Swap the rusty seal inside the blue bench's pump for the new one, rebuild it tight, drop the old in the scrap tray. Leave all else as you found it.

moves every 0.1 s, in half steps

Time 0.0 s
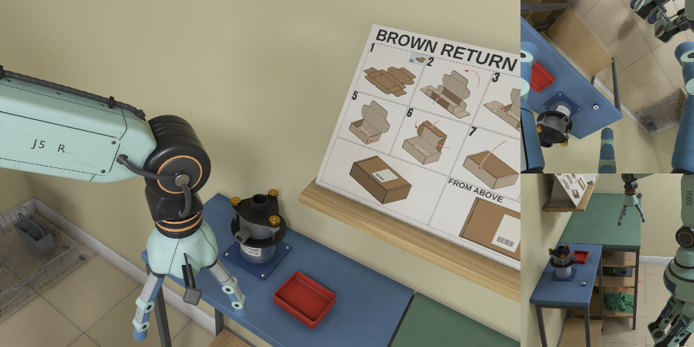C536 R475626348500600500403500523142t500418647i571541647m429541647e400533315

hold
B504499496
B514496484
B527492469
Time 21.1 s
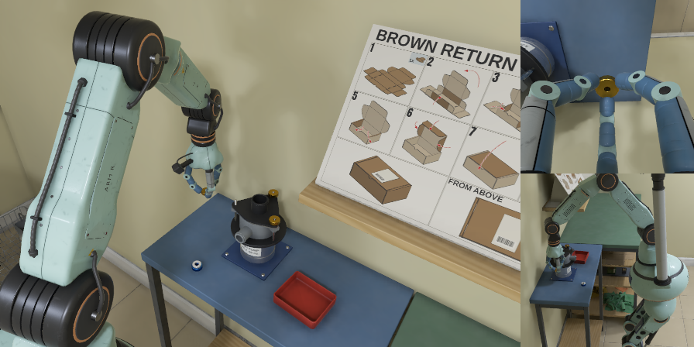C536 R466671466500600500460500592021t500482647i516509647m484509647e448553401

R463584530500494500500t500510495i488491493
R481588516i487492493
R492590507m511493494
R497582500
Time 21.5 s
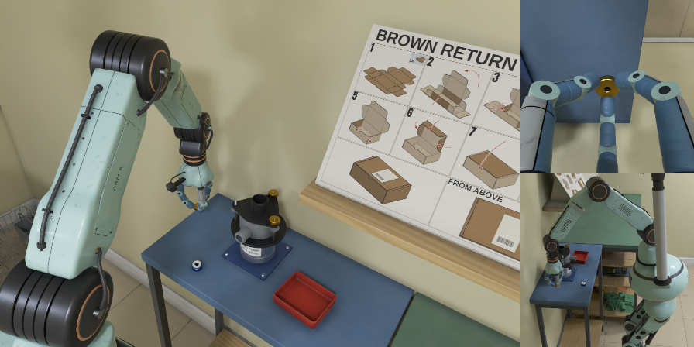C536 R461690471500600499458501591020t500482646i516509647m485509646e448564412

R500570500
R500548500
R500528500
R500512500t500508496i489493494m510494495
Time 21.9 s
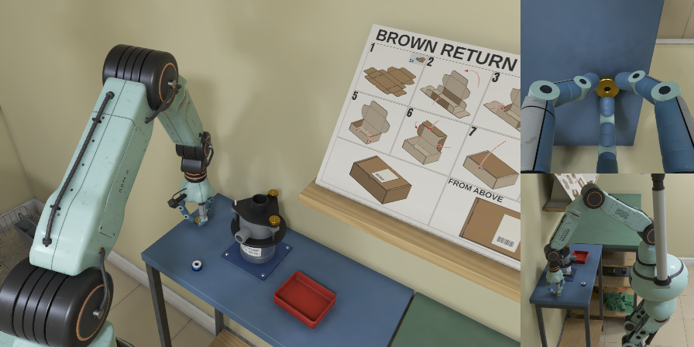C536 R460702471500600499458500591020t500482646i516509647m485509646e450571417

R501504498t500507497i491494495m508496496
hold
R500500500
Rt500505498i493495497m506496497
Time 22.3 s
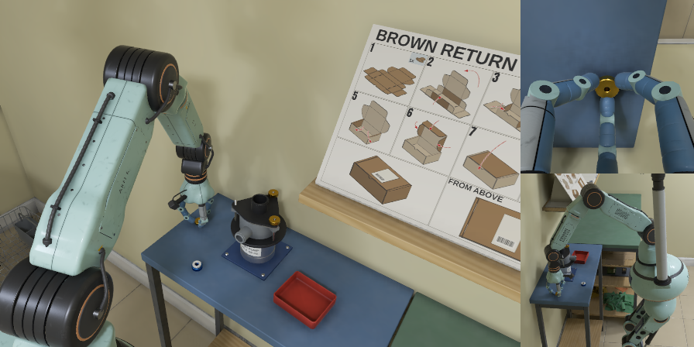C536 R461702471500600500458500591022t500481646i516509647m484509646e450571417

Rt500502499i498498499m502499499
Rt500499500i501501500m499501500
Rt500497500i503502500m497502500
R500500500t500495500i504503500m496502500
Rt500489500i510506500m491505500
Rt500492500i508505500
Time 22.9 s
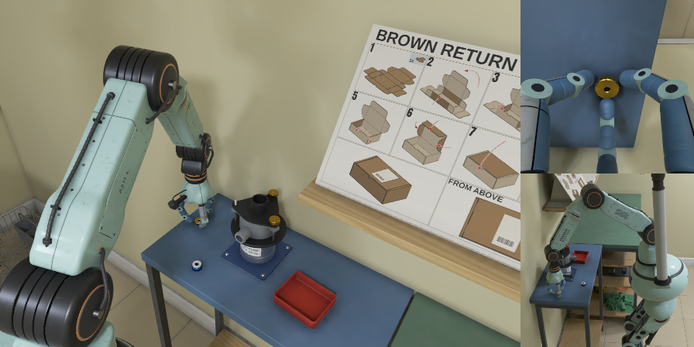C536 R461702471500600500458500591037t500473647i523513647m478513646e450571417

hold
Ri502501500
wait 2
R500498500
R500496500
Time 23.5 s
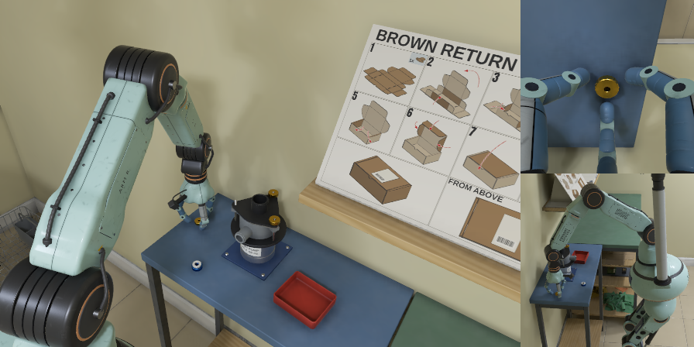C536 R461702471500600500458500591044t500470646i526515647m474515647e450571417

R500486500
R500470500
R502442497
R508416496
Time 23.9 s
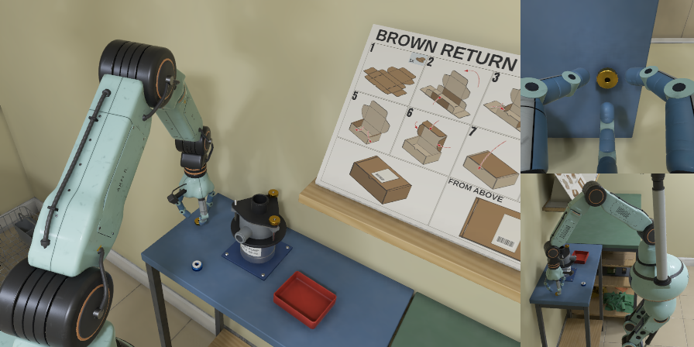C536 R461695471500600500458500591044t500470646i526515647m474515647e449566414

R522396494
R537388490500498500500
R556394484503486500500
R574408480507474498500
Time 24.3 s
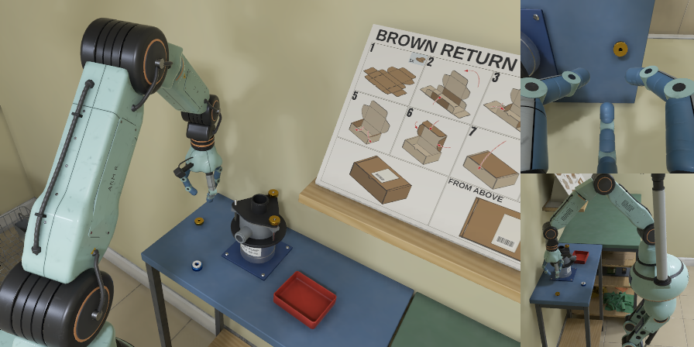C536 R469672468500600502454499589044t500470646i526515647m474515647e449554402

R589426476511464495500
R602438473514456495500
R611454470514456495500
R616466471514458495500
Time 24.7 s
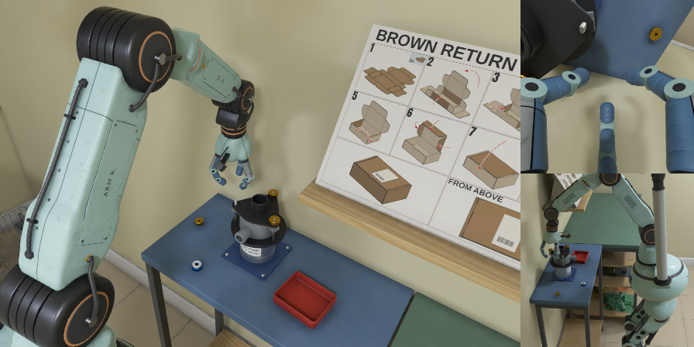C536 R491658463502599512429493571044t500470646i526515647m474515647e455548390

R605476475511462495500
R588480478508468496500
R562486483505478496500
R540490490505486496500
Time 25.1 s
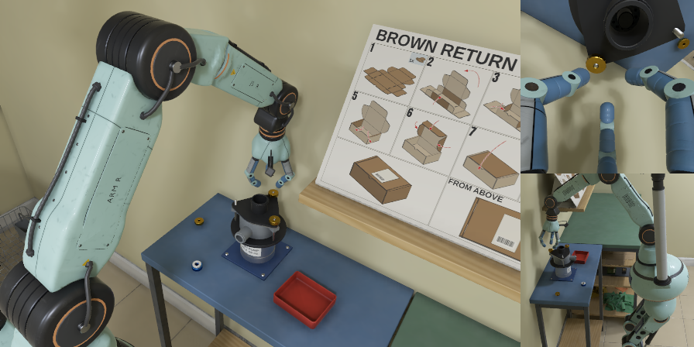C536 R510653458500598518415491551044t500470646i526515647m474515647e461549387

R518496496
hold
hold
hold
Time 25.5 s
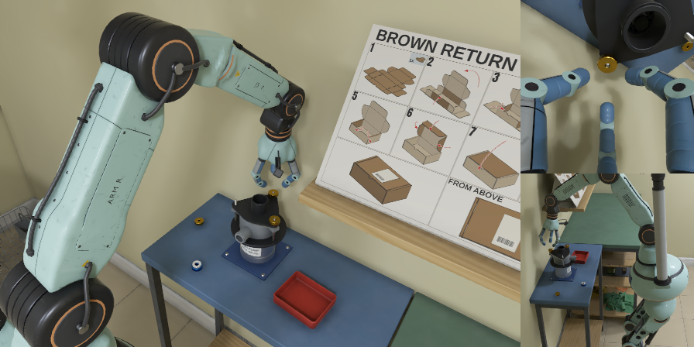C536 R512653457501598520413491549044t500470646i526515647m474515647e462549386

hold
R490506497
R476514492
R462528487
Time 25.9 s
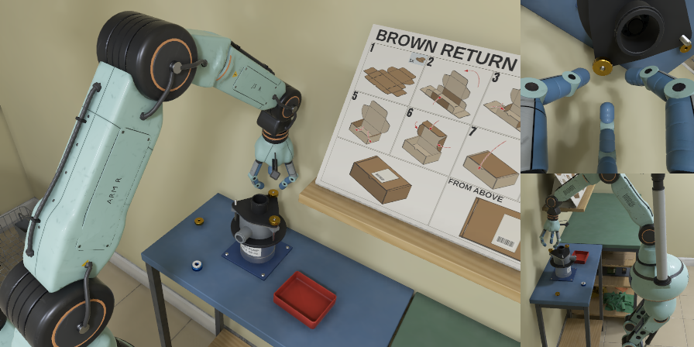C536 R510654457501598520413491549044t500470646i526515647m474515647e461548386

R457538484
R469538488
R487530498
R501518508
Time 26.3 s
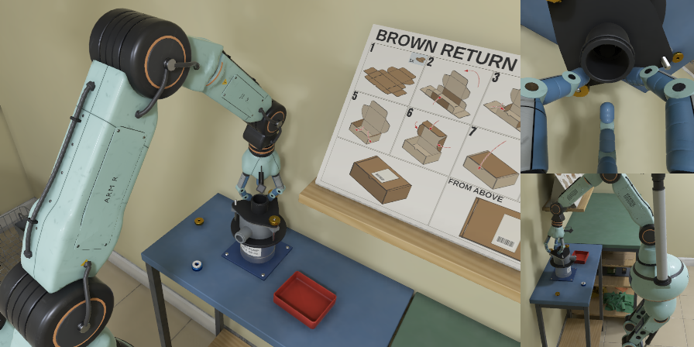C536 R503662454501598520413491549044t500470646i526515647m474515647e460548386

R509504514
R520498517
R527500517
R526498529
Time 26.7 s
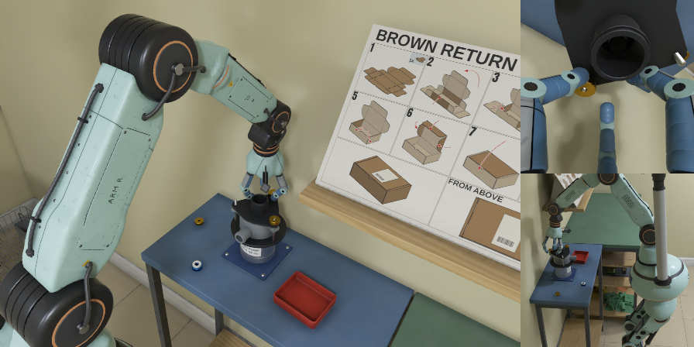C536 R507662456501598519414491550046t500468647i526515647m474515647e462550389

R513500539
R496502536
R483500530t500508499
R472500524t500509498
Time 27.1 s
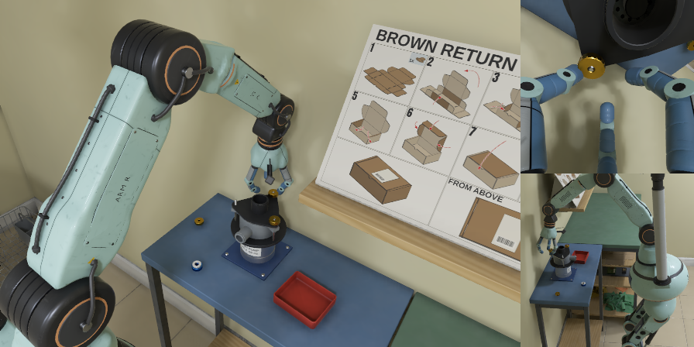C536 R508662464501598520413491549049t500464648i526515647m474515647e463553392

R464500518t500511498
R461500499t500506498
R465500477t500499500
R480500456t500497501
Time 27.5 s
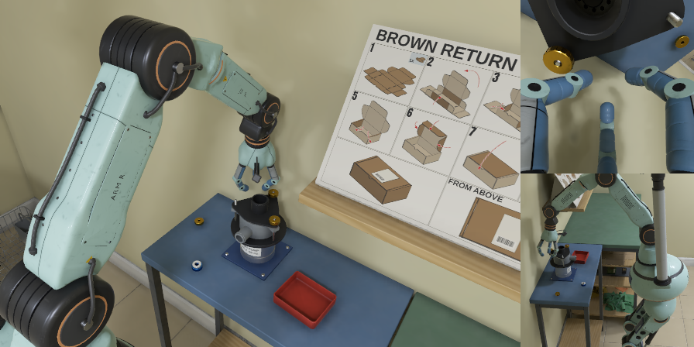C536 R500663464501598520413491549042t500473646i526515647m474515647e460551391

R501498448t500497501
R522500464
R535500486t500499500
R538500506
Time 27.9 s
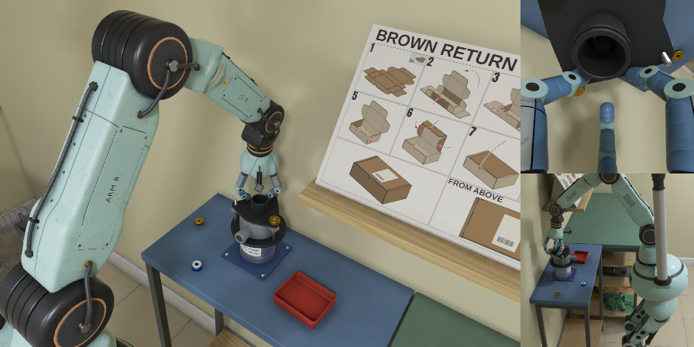C536 R504662456501598520413491549044t500471646i526515647m474515647e460549387

R531500515
R526500529
R513500539
R497502538t500505499
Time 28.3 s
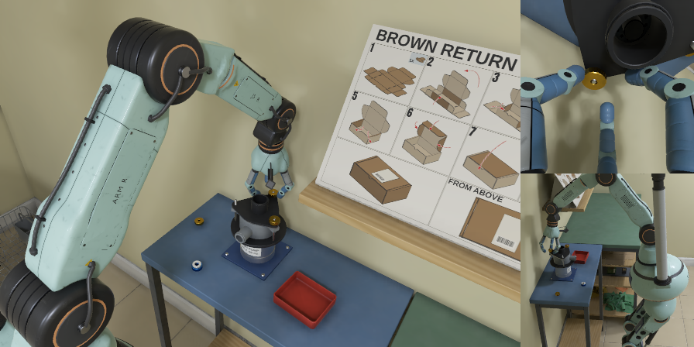C536 R509662460501598519414491550048t500464648i526515647m474515647e463552390

R482500531t500507499
R471500526t500509498
R465502521t500510498
R461500499
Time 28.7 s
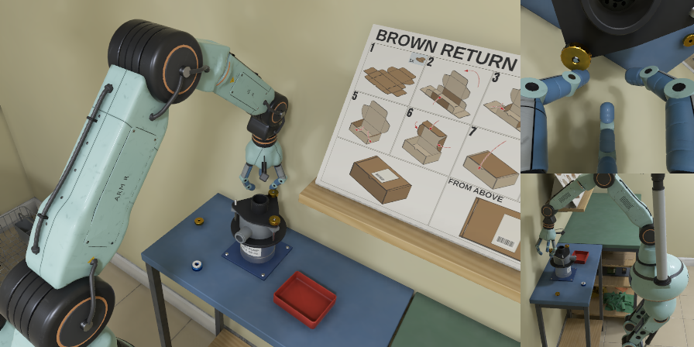C536 R505662466501598519413491549044t500470647i526515647m474515647e462553393

R465500477t500499500
R480500456
R501500448
R522500464
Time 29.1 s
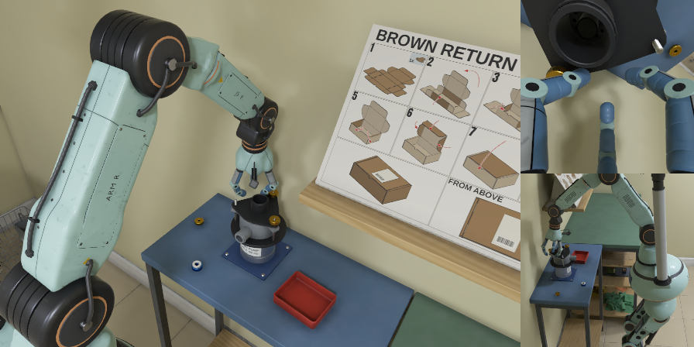C536 R500662458501598520413491549044t500471646i526515647m474515647e459548388

R535500489t500499500
R538500506
R533500516
R526498529t500498501
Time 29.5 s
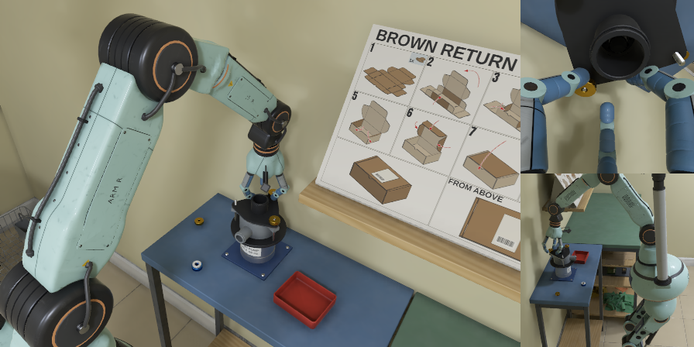C536 R507662456501598519414491550046t500468647i526515647m474515647e462550388

R513500539
R496502536t500505500
R482502531t500507499
R473500527t500509498
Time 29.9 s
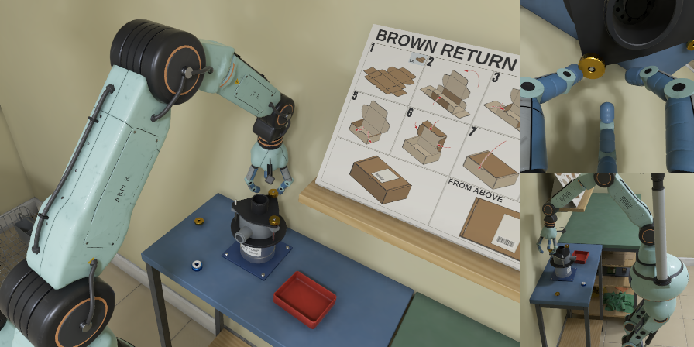C536 R508662464501598520413491549049t500464648i526515647m474515647e463553392

R466500520t500510498
R461500499t500509498
R462500477t500501500
R479500457t500497500
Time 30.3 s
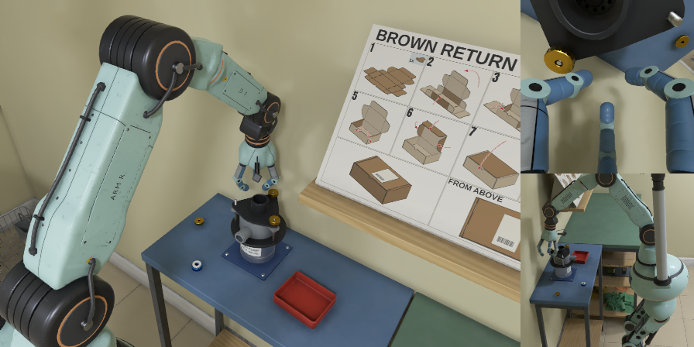C536 R500662464501598520413491549042t500474646i526515647m474515647e460551391

R498500449
R504500464
hold
hold
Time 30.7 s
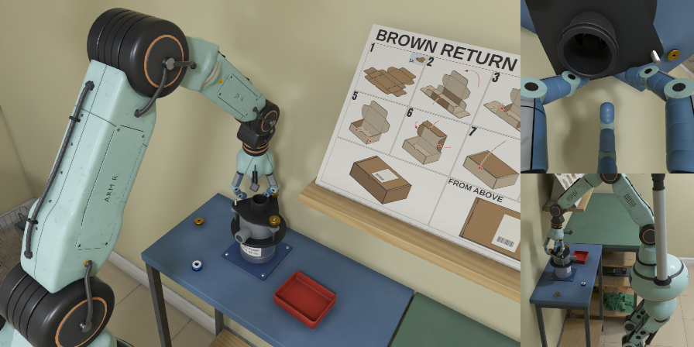C536 R500662456501598520413491549044t500470646i526515647m474515647e459548387

hold
R518500499
R536500499
R538500506
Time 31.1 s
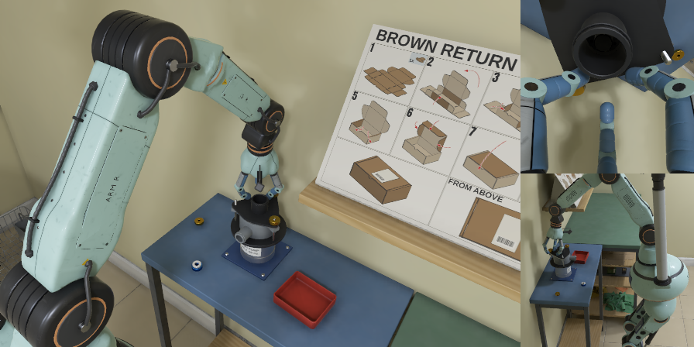C536 R504662456501598520413491549044t500471646i526515647m474515647e460549387

R531500515
R525498531
R513500539t500502500
R496502536t500506499
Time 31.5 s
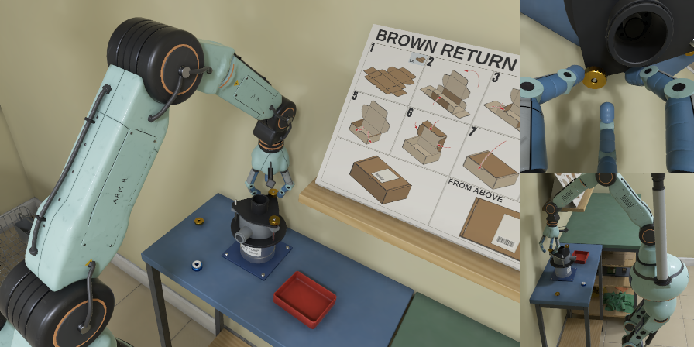C536 R509662460501598519414491550048t500464647i526515647m474515647e463552390

R482502531t500507499
R471500526t500509499
R464500518t500510498
R461500499
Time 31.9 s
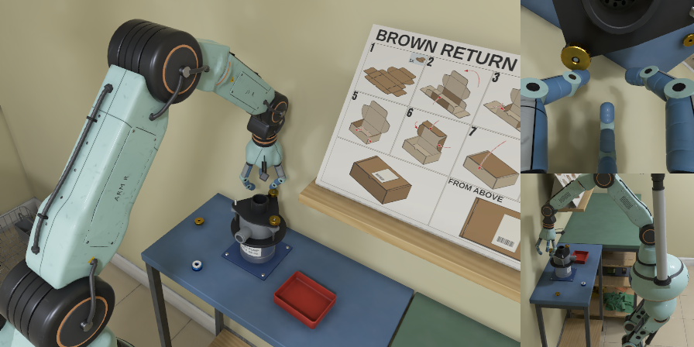C536 R504662466501598519413491549043t500472647i526515647m474515647e462553393

R465500477500500500500t500499500
R482500457
R501500448t500497501
R522500464t500498500
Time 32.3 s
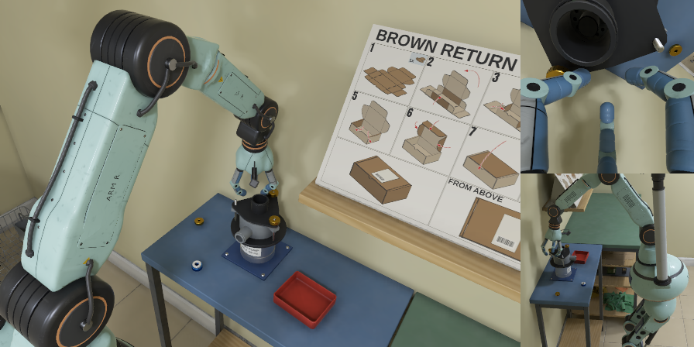C536 R500662460501598520413491549044t500471646i526515647m474515647e459549388

R535500486
R536500504
R533500516
R525498531
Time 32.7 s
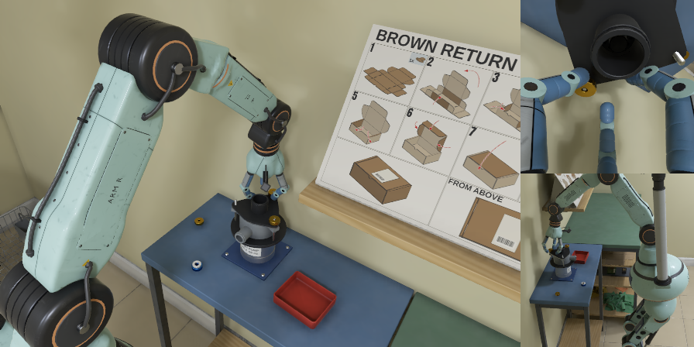C536 R507662456501598519414491550046t500468647i526515647m474515647e462550388

R513500539t500502500
R496502536t500505499
R483502530t500507499
R472500524t500509498
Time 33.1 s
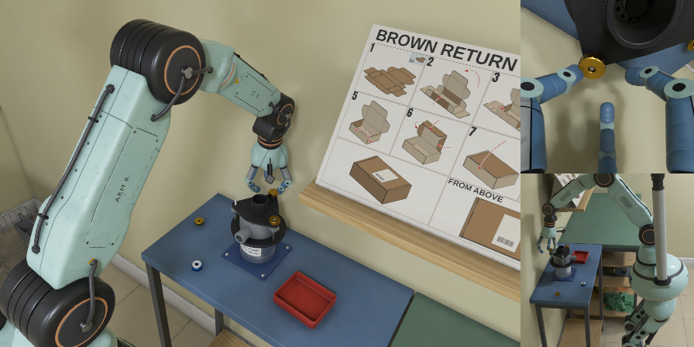C536 R508662464501598519413492549048t500464648i526515647m474515647e463553392

R465500521t500510498
R460500500t500508498
R462500477t500501500
R480500456t500497501
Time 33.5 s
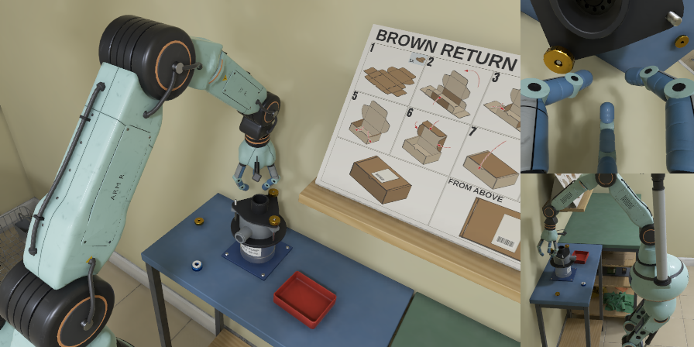C536 R501662465501598519413491549042t500474646i526515647m474515647e460551391

R501500448
R522500464
R534500488
R538500506
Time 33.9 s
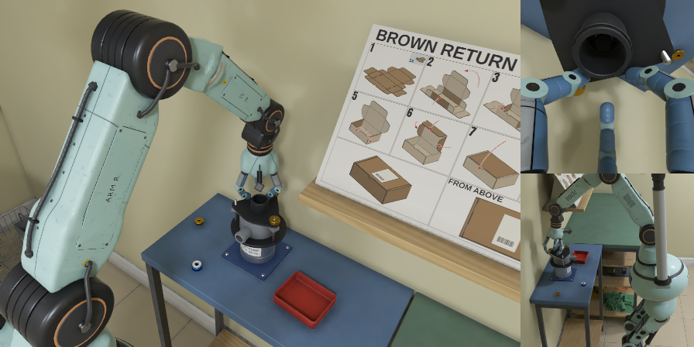C536 R504662456501598520413491549044t500471647i526515647m474515647e460549387

R533500516
R528500530t500498500
R513500539
R496502536t500505499
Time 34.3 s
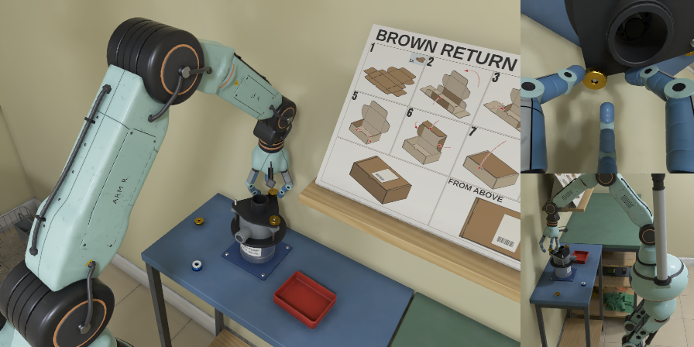C536 R509662460501598519414491550048t500464648i526515647m474515647e463552390

R482500531t500507499
R473500527t500509498
R466502520t500510498
R461500499
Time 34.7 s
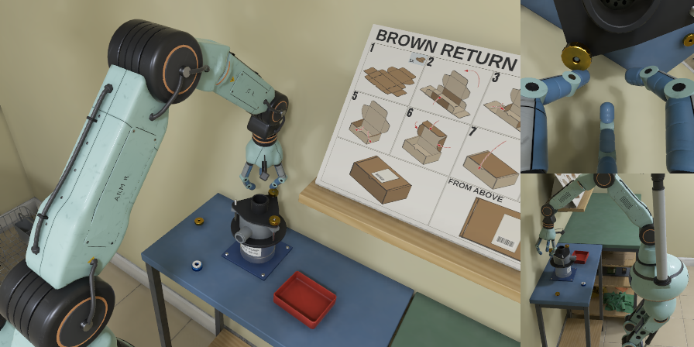C536 R504662466501598519413491549043t500472646i526515647m474515647e462553393

R465498477t500499500
R480500456
R496500448t500497501
R503500465
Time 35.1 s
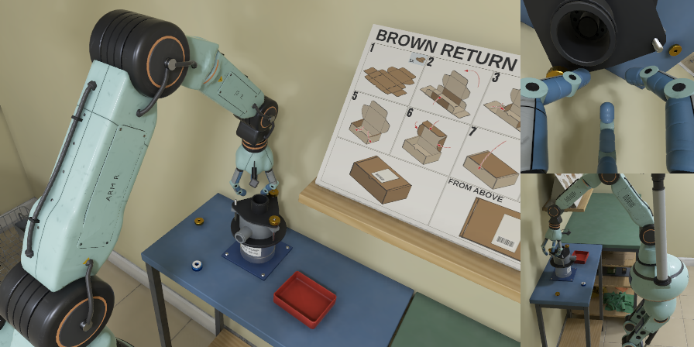C536 R500662458501598520413491549044t500471646i526515647m474515647e459548388

Rt500499500
hold
hold
R518500499
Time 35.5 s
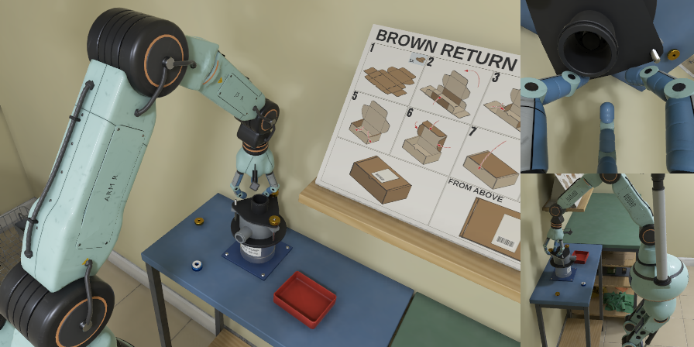C536 R500662457501598520413491549045t500470646i526515647m474515647e459548387

R536500499
R538500506
R533498516
R526498529
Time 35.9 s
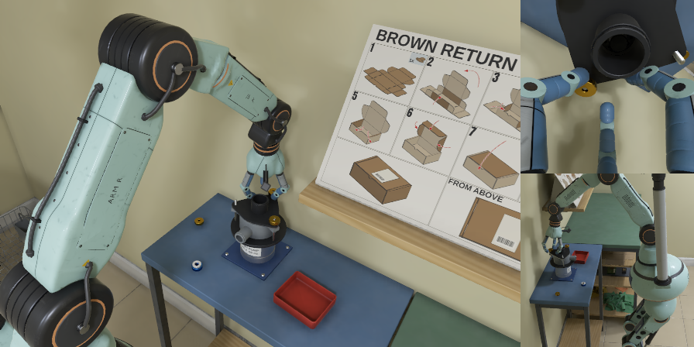C536 R507662457501598519414491550046t500467647i526515647m474515647e462550388

R513502539
R496502536t500505499
R483500530t500507499
R472500524t500508499
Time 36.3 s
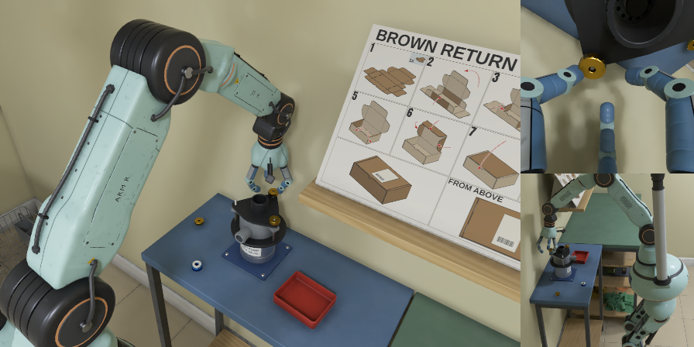C536 R508662464501598519413492549048t500465648i526515647m474515647e463553392

R463500520t500509498
R460500500
R465500477t500499500
R480500456
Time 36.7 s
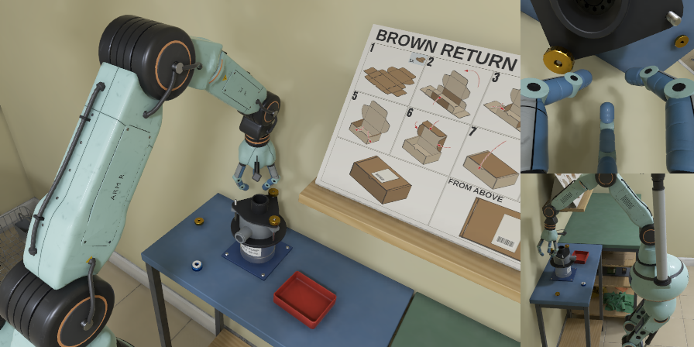C536 R500662464501598519413491549043t500473646i526515647m474515647e460551391

R501498448
R522498464
R535500486
R538502506
